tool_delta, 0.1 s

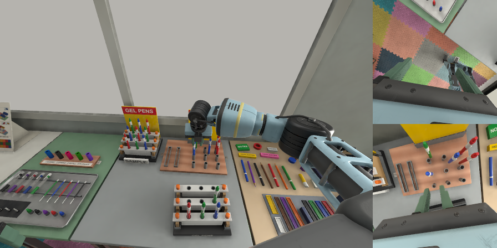R 52 474 497, 2 97 25, 100 0 -6, 25. L -448 412 90, -1 100 0, 96 1 27, 110. Base. Head -16 36. Camera 649, 0 59 81, 100 0 0

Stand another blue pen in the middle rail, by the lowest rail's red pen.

R534489510500503501500 L500500500 E500500
